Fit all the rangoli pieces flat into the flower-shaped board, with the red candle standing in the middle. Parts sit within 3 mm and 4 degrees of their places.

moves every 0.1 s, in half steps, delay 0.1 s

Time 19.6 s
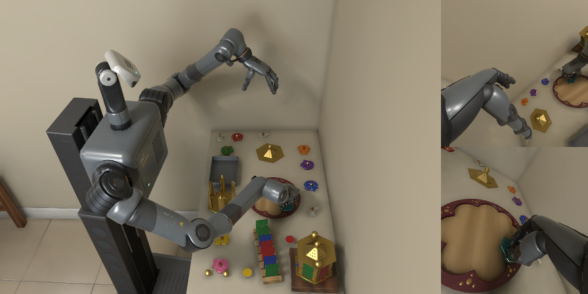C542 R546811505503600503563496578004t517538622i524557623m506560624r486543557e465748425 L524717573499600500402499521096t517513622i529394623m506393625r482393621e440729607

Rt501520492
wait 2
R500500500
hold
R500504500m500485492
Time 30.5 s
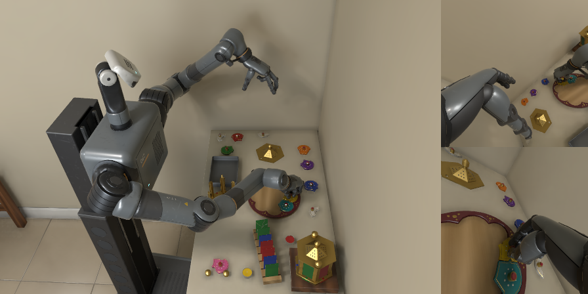C542 R552811517503600503576496565004t517536624i525558625m506556625r486543556e469741440 L524717573499600500402499521096t517513622i529394623m506393625r487460574e440729607

Lr500500494
Lr500500496
R500502500
R500506498t503522491i499487495m500490495
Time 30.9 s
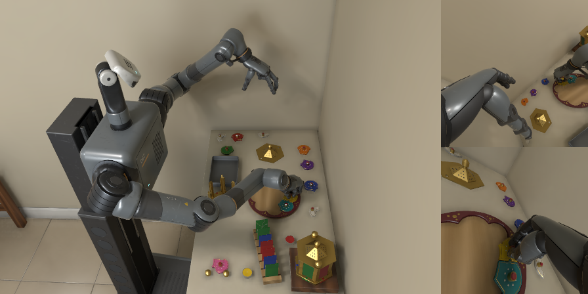C542 R552811517503600503576496565004t517536624i525558625m506556625r486543556e469741440 L524717573499600500402499521096t517513622i529394623m506393625r487460568e440729607

Rt501508498i500495499m500497499e504496499
Rt500499500i500501500m500501500
Rt500498500
Rt500498500i500501500m500501500
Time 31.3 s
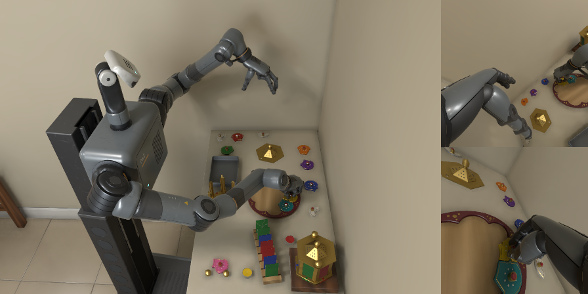C542 R552811517503600503575496565008t517535624i525561626m506558625r486543556e470740440 L524717573499600500402499521096t517513622i529394623m506393625r487460567e440729607

Rt500497500i500502500m500502500
Rt500493500i500505499m500506499r500499502
Rt500491500i501507499m500508499r500499505
Rt500491500i500504499r500499505
Rt500492500i500501500m500502500r500499505
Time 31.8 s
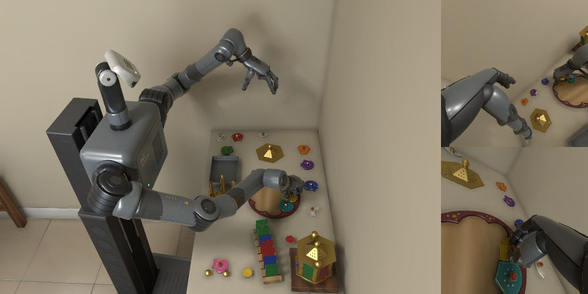C542 R553811517503600503575496565019t517530623i525567625m506565624r487542561e470740440 L524717573499600500402499521096t517513622i529394623m506393625r487460567e440729607

Rt500493500i500499500r500499505
R500496498t500494501i500499500r500499504
R500484498r500499503e508490487 L504500499t500497501i500502501m500503500
R500460500t500500501e514482476 L529502494500504500500t500492502i499508501m500508500
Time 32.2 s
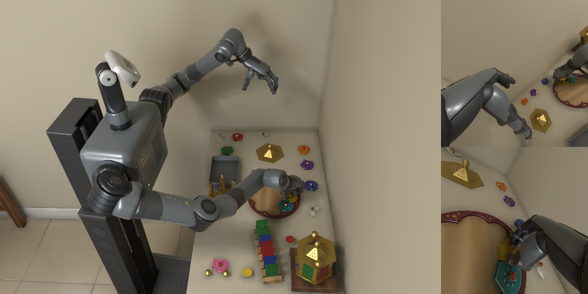C542 R553810517503600503576496565026t517523624i525566625m506565624r487541566e471739439 L525717573499600500402499521096t517512622i529394624m506394625r487460567e440728607

R499440496t500504500e515478466 L560504491500508500500t500488502i499511501m500512500
R498416488500496502500 L585514485500512500500t500490501i499512500m500512500
R496400475500490502500t500503500 L602526484500514498500t500489500i499511500m500512500
R489396454498482502500 L606540482500514498500t500491500i499512500m500512500
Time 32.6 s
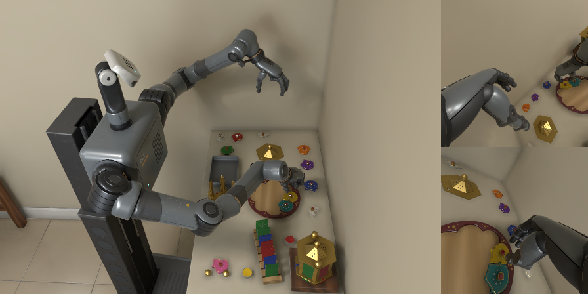C542 R552790513503600502572496569022t517527624i525566625m506565624r487540566e474733428 L544722570499600501405499530069t517497624i527412625m506411625r487460567e449720607

R482402432498476502500 L604554484498514498500t500490500i499512500m500512500
R479414416500470502500 L593570486498514498500t500490500i499512500m500512500
R476428405500464502500 L581584486500512498500t500491500i499512500m500512500
R472444394497460504500 L569598488501508496500t500491500i499511500m500512500
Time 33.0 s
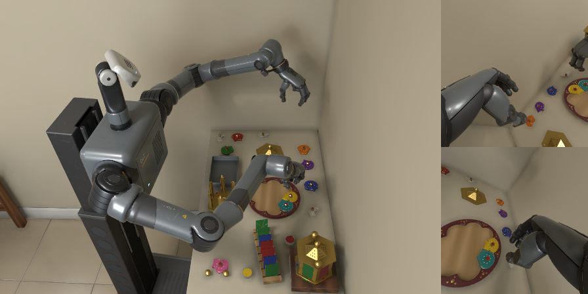C542 R548774497503600502557497582021t517528624i525566625m506565624r487540566e474726408 L562735568498600501408498538046t517487624i526425625m506424625r487460567e460718603

R471456390497458504500 L560606489499508496500t500491500i499506500m500505500
R469464386497456504500e470470422 L548612491498506498500t500490500i500503500m500504500
R470470384498456502500e468476432 L539616494500506498500t500494499i500505499m500505499r500499499
R470476382500456502500e465482440 L531620495t500498500i500501500m500502500
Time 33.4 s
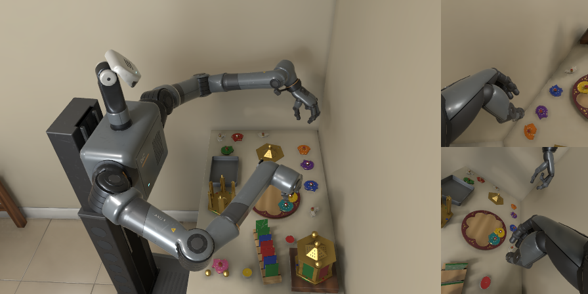C542 R540766470502600501526499597021t517528624i525566625m506565624r487540566e468720391 L574761566499600500410499543026t517475624i525434624m506433624r487460567e466727597

R470482382499454504500 L525620494500504498500t500495499i500502500m500502500
R470486380497454504500 L517622495t500498500i500498500m500499500
R470490382498456502500 L512620498i500499500m500499500
R470496382498456502500 L508614499
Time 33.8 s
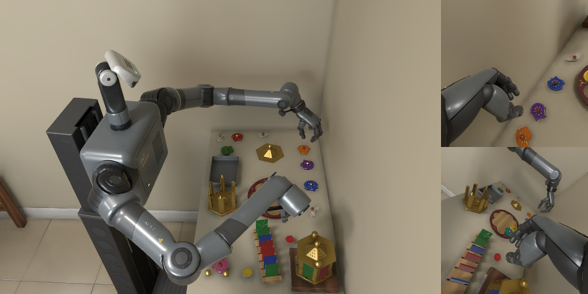C542 R535763448501600500497500600021t517528624i525566625m506565624r487540566e461717381 L577784565500600500411500545024t517473624i525433625m506433624r487459566e468737591

R472498384500456502500 L504608499
R476500405500464502500e485486481 L502596498500502500500
R483502430500474502500 L500580500t500498500i500502500m500502500
R490500462500486502500 L500546500t500494499
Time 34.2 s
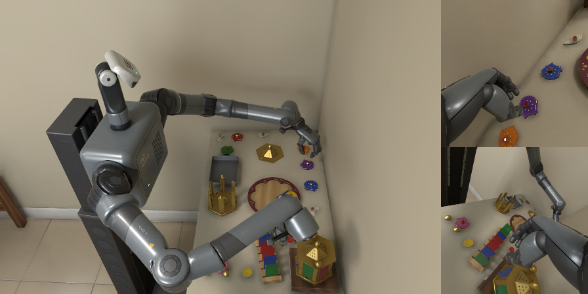C542 R529763426500600500470500595021t517528624i525566625m506565624r487540566e457715377 L578806565499600499411500546023t517472624i525433625m506433624r487459566e470743585

Lt500499500
hold
hold
hold
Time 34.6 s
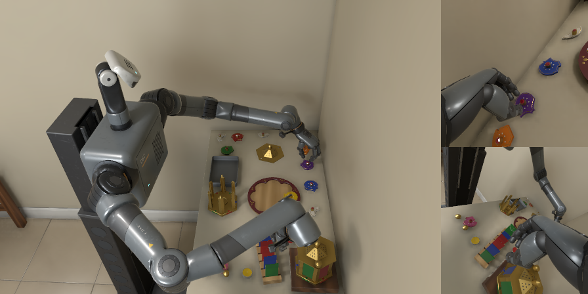C542 R529763426500600500469500595021t517528624i525566625m506565624r487540566e457715377 L578806565500600500411500546021t517472624i525434625m506434624r487459566e470744584

hold
L501514494
L500528490
L500532490502500498500
L498526498
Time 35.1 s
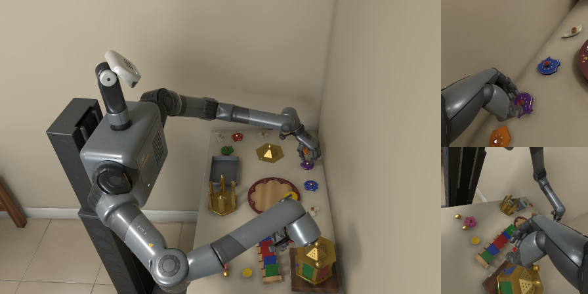C542 R529763426500600500469500595021t517528624i525566625m506565624r487540566e457715377 L578811563500600500411500546021t517472624i525434625m506434624r487459566e470746582

L498518500
L500512500
hold
hold
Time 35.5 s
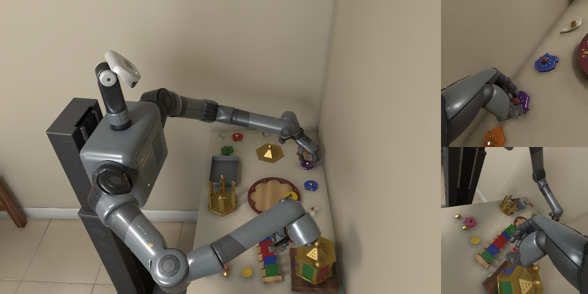C542 R529762426500600500469500595021t517528624i525566625m506565624r487540566e457715377 L578812563501600501411500546022t517472624i525434625m506434624r487459566e471746581

hold
Lt500498500i500501500m500501500
Lt501489498i500505499m500505499r500500499
Lt502479494i499510497m500509497r500500497
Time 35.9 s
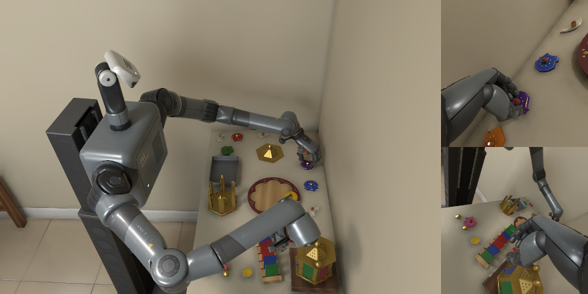C542 R529763426500600500469500595021t517528624i525566625m506565624r487540566e457715377 L578812563501600501411500546018t517470623i525436624m506436624r487459566e471746581

Lt502476491i499512496m500511495
Lt499507502i500497501m500497501r500501502
Lt500499500i500500501m500501500r500500502
Lt502488496i500505499m500507498r500500499
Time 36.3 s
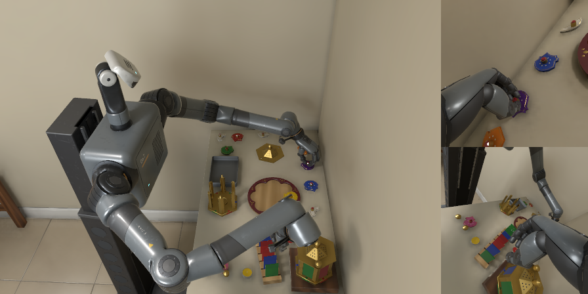C542 R529763426500600500469500595021t517528624i525566625m506565624r487540566e457715377 L579813563501600500411501546007t517463622i525439624m506440623r487460565e470746581

Lt503477490i499511496m500512495r500500497
Lr500500497
L498504502i499511496m500511495r500500497
Lr500500497
Lr500500497
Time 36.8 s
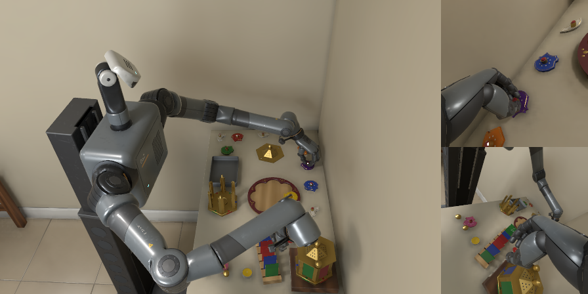C542 R529763426500600500469500595021t517528624i525566625m506565624r487540566e457715377 L578813563501600500411501546005t517462621i525441623m506440623r487460562e470747581

Lr500500497
hold
L498490500500498502500
L498464500501496504500r500499499
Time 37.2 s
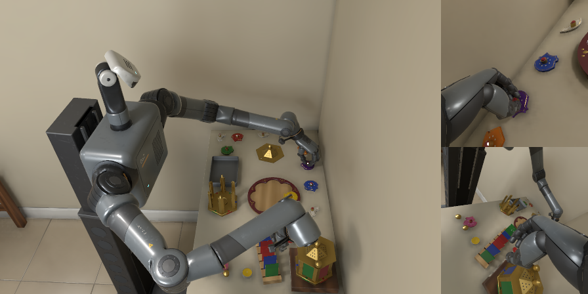C542 R529763426500600500469500595021t517528624i525566625m506565624r487540566e457715377 L578812563500600500411500545005t518461621i525440623m506440623r487460558e470746581

L492444489503484505500
L475442468503464505500
L461454451501446504500r500499499
L458470445502438502500
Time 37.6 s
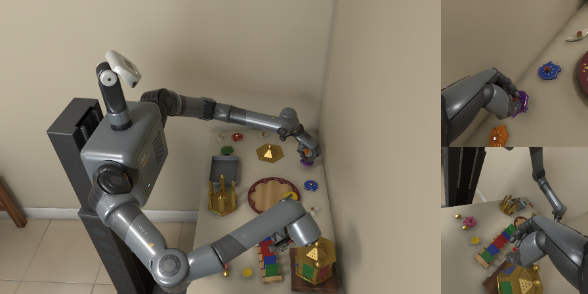C542 R529763426500600500469500595021t517528624i525566625m506565624r487540566e457715377 L574802559497600502404497528005t518461621i525440623m506440623r487459558e464747585

L456484445501434504500
L458492445501432504500
L458498445501434504500
L456502445501434506500
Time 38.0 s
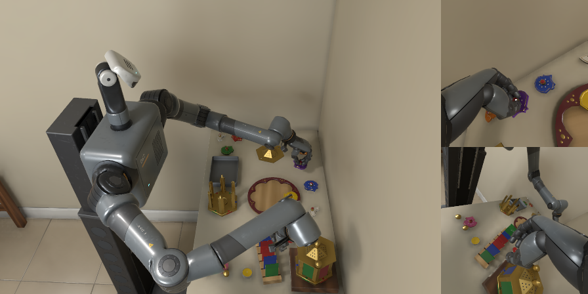C542 R529763426500600500469500595021t517528624i525566625m506565624r487540566e457715377 L564798546495600501404495473005t518461621i525440623m506440623r487458557e461756578

L454502444501432506500
L454504442501434506500
L456508445499436506500
L460512447499438506500
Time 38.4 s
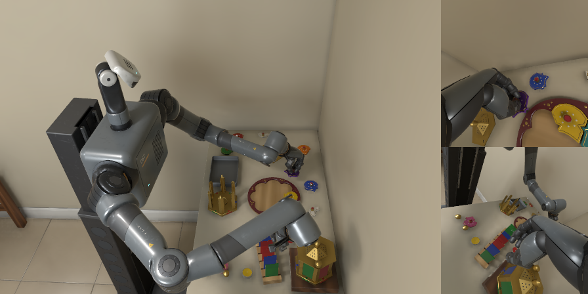C542 R529763426500600500469500595021t517528624i525566625m506565624r487540566e457715377 L554798534492600497428492431005t518461621i525440624m506440623r487458557e462763564

L466524456499450504500
L476536472501468504500
L486534486502482502500
L495518495500494502500
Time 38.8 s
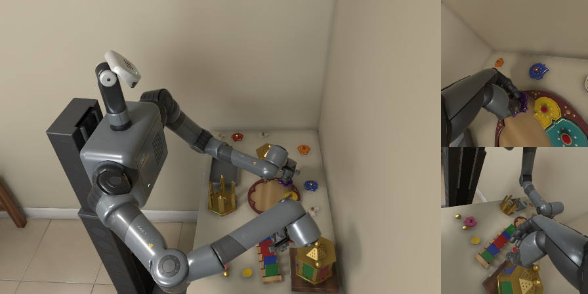C542 R529763426500600500469500595021t517528624i525566625m506565624r487540566e457715377 L549804528492600495450492414005t518461621i525440624m506440623r487458557e462767554

hold
hold
hold
L500502498505504497500
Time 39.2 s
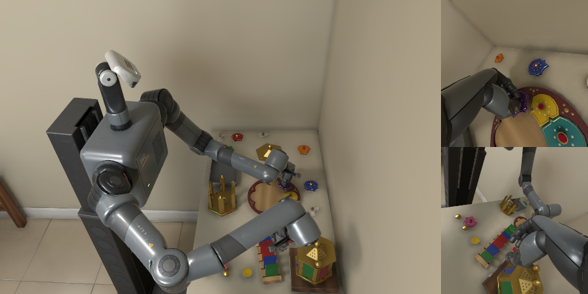C542 R529763426500600500469500595021t517528624i525566625m506565624r487540566e457715377 L549805528491599494450491414005t518461621i525440624m506440623r487458557e462767554

L503504496509506493500
L501510496509504495500
L500514498
L500512500
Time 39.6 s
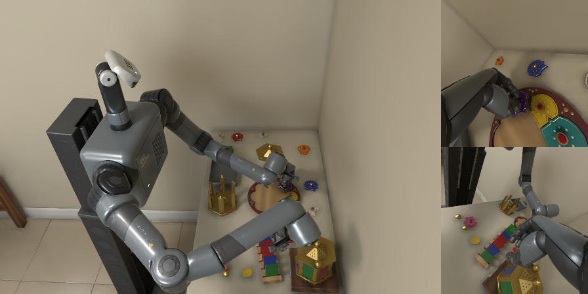C542 R529763426500600500469500595021t517528624i525566625m506565624r487540566e457715377 L549807527494600500448497415005t518461621i525440624m506440623r487458557e462767554

L500508500
L500506500
L500504500
L500502502500502500500
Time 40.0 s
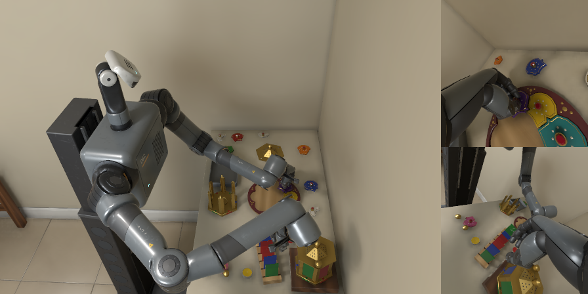C542 R529763426500600500469500595021t517528624i525566625m506565624r487540566e457715377 L550808527494600500448497415005t518461621i525440624m506440623r487458557e462767554

L502502502e500496510
L500504502503502496500
L498504500507500491500
L498506498508500489500
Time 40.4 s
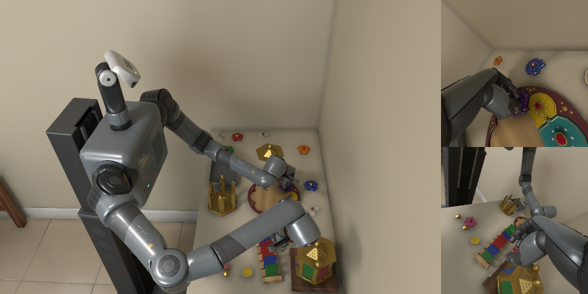C542 R529763426500600500469500595021t517528624i525566625m506565624r487540566e457715377 L549809527496600501447499415005t518462621i525441623m506440623r487458557e461767555

L498506498507500491500
L498504500505500495500
hold
hold
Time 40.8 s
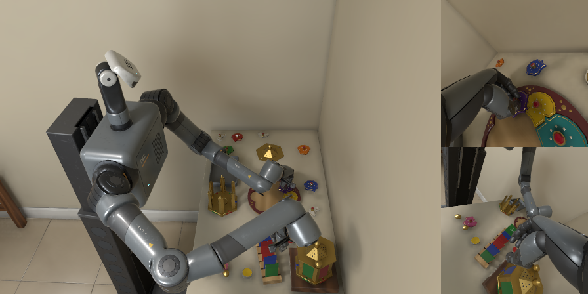C542 R529763426500600500469500595021t517528624i525566625m506565624r487540566e457715377 L549810527502600506447506415005t518461621i525440623m506440623r487458557e460767556

L500502500
L500504500t502485494i499508497m500509496r500499500
L500504500t501495498i500503499m500503499r500499500
Lt500501500i500499500m500499500r500501500
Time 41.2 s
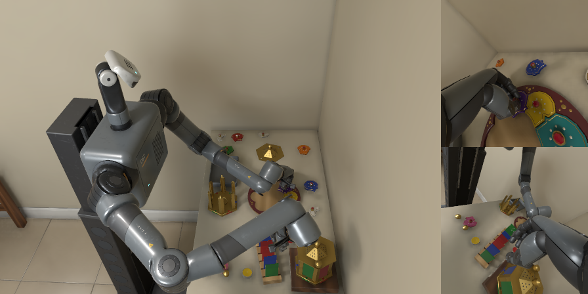C542 R529763426500600500469500595021t517528624i525566625m506565624r487540566e457715377 L549810527502600506447506415006t518462621i525440624m506440624r486457557e460767555

Lt500501500i500499500m500499500r500501500
Lt500502500i500498500m500498500
Lt500502500
Lt500503500i500498500m500498500
L500494500
L502484502i500499500
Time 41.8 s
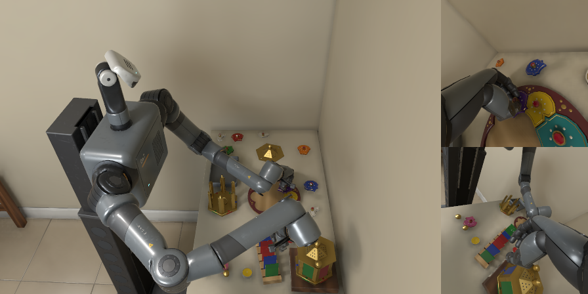C542 R529763426500600500469500595021t517528624i525566625m506565624r487540566e457715377 L549810527502600505447506415012t518465621i525437624m506436624r487458557e460767556

L505462507500504500500t500503501i500501500r500501502
L509448518498508500500t499504501i500500501m500499500r500501505
L524456550498522500500t499505502i500499501r500502506
L539474585498538502500r500501506e490474579
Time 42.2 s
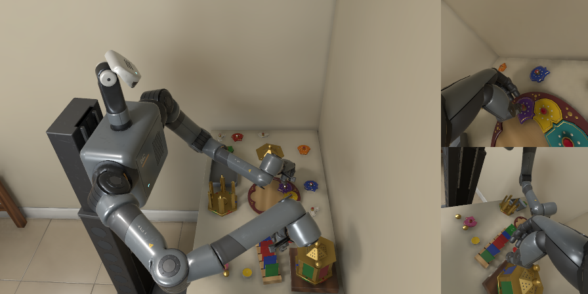C542 R529763426500600500469500595021t517528624i525566625m506565624r487540566e457715377 L552801532502600505440505420017t517469622i525436625m506436624r487460561e461766561

L548488607498546502500i500499500m500499501r500500505e486464591
L551494613496548501500i500499500e482460586
L549496613496548499500t500501500e484458578
L551496613498548500500
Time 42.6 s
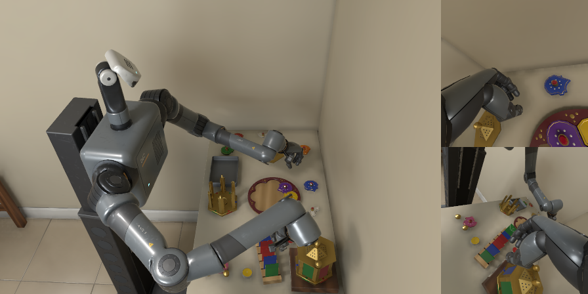C542 R529763426500600500469500595021t517528624i525566625m506565624r487540566e457715377 L564800558501600502414502450021t517472623i525435625m506434625r487460566e458757579

L551496611498548500500
L551498611498548502500
L550502609498548502500
L547506600498544500500
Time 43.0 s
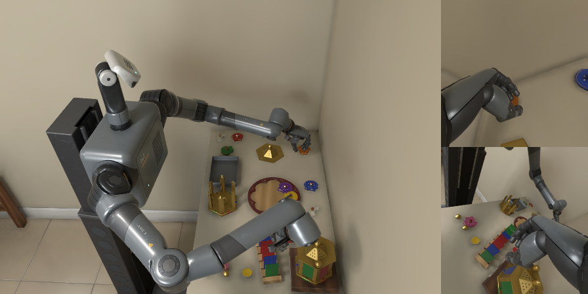C542 R529763426500600500469500595021t517528624i525566625m506565624r487540566e457715377 L574800578499600500402500479021t517472623i525435625m506434625r487460566e460747589

L531520574500530498500
L518532541500516498500
L507526517
hold
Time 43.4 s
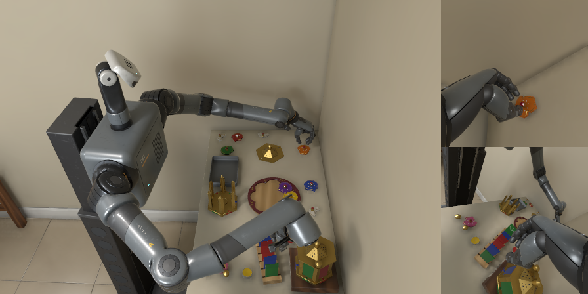C542 R529763426500600500469500595021t517528624i525566625m506565624r487540566e457715377 L579805589500600500400500495021t517472623i525435625m506435625r487460566e465743588

hold
hold
hold
L500518498500502500500
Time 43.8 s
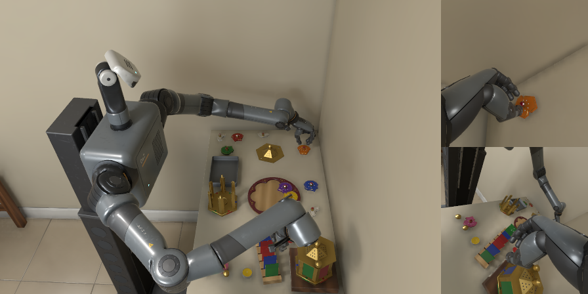C542 R529763426500600500469500595021t517528624i525566625m506565624r487540566e457715377 L579805589500600500400500494021t517472623i525435625m506435625r487460566e465743588

L500534498
L500534498
L500526498t500498500i500501500m500502500
L500518500t501495499i500503499m500503499
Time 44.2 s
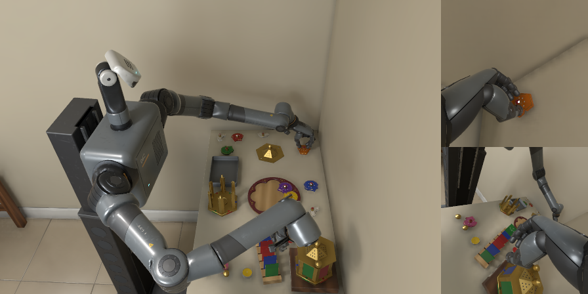C542 R529763426500600500469500595021t517528624i525566625m506565624r487540566e457715377 L579812589500600500400500495020t517472623i525435625m506435625r487460566e466745586

L500510500t500498500i500501500m500501500
L500504500t500496499i500503499m500503499
Lt501491498i500504499m500505498r500500497
Lt501487496i499506498m500506497
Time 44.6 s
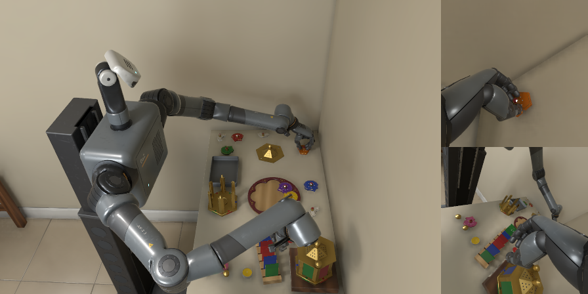C542 R529763426500600500469500595021t517528624i525566625m506565624r487540566e457715377 L579813589500600500400500495011t517466622i525439624m506439623r487460565e467746585

Lt502481493i499509497m500509496r500500497
L500502500t502483493i499509497r500500497
Li499510497m500508497
Lt502483494r500500497
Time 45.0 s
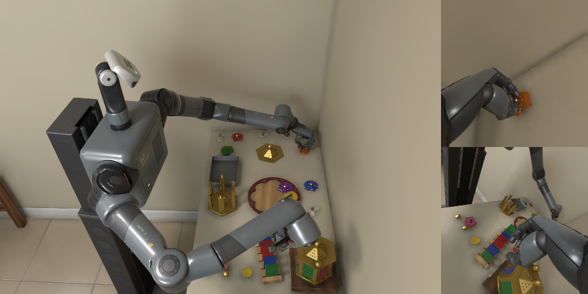C542 R529763426500600500469500595021t517528624i525566625m506565624r487540566e457715377 L579813589500600500400500495006t517462621i525440623m506441623r487460561e467746585

Li499511497m500509497r500500497
Lt503481492i499512496m500510496
L500498500t503478491i499513496m500511496r500499498
L499472496502500502500m500511495
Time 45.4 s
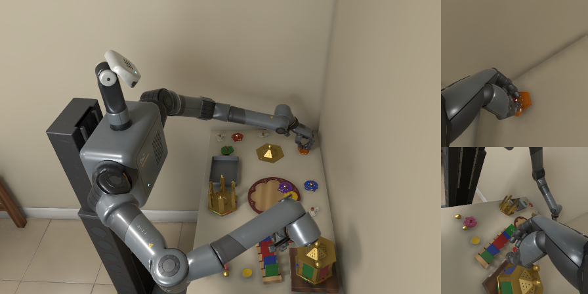C542 R529763426500600500469500595021t517528624i525566625m506565624r487540566e457715377 L579812589500600500400500495005t517463622i525441624m506442623r487459558e467746585

L492446489504500503500r500499499
L472434461504498501500
L448442431504496503500t503479491i499513495r500499499e450496535
L433460411504494503500e449504526
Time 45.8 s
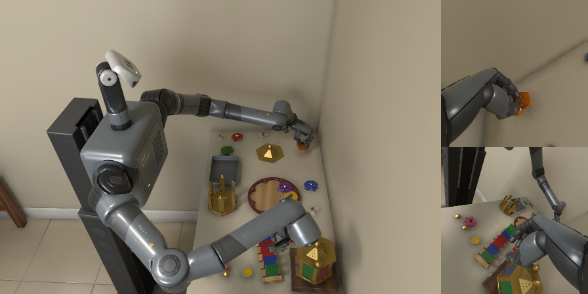C542 R529763426500600500469500595021t517528624i525566625m506565624r487540566e457715377 L573801581499600503400499494005t517462622i525440624m506442624r487458557e460744591

L427480399504494503500
L423496395501494504500
L423500395501494504500
L423502395503494505500
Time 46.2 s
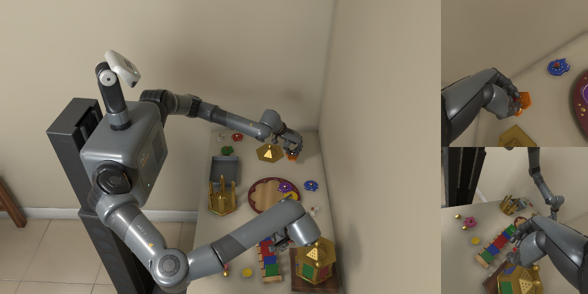C542 R529763426500600500469500595021t517528624i525566625m506565624r487540566e457715377 L556798559497600505401498489005t517462622i525441624m506442624r486457557e450749592

L421504395503494505500
L425506397504494503500e485530477
L430512404502494502500e490528474
L452528434502496502500
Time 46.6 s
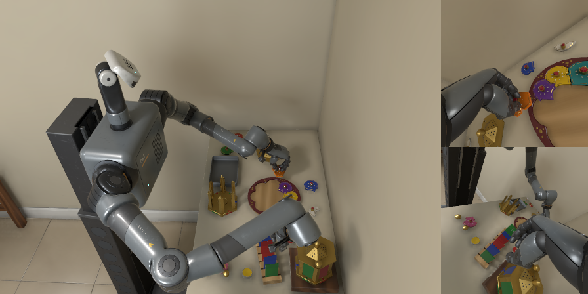C542 R529763426500600500469500595021t517528624i525566625m506565624r487540566e457715377 L540799538496600507401497484005t517462622i525441624m506442624r486457557e446755587

L473540463
L490530486500500502500
hold
hold
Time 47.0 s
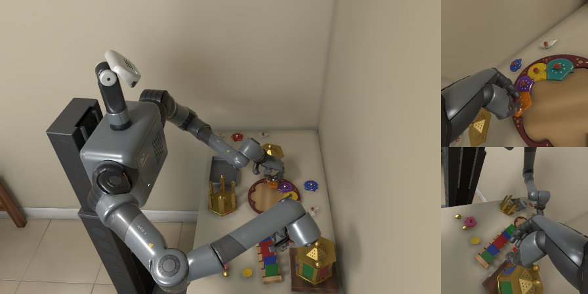C542 R529763426500600500469500595021t517528624i525566625m506565624r487540566e457715377 L536805533495600508402496483005t517462622i525441624m506442624r486457557e445758585

hold
L498504500501500494500
L498510502504502490500
L498514502
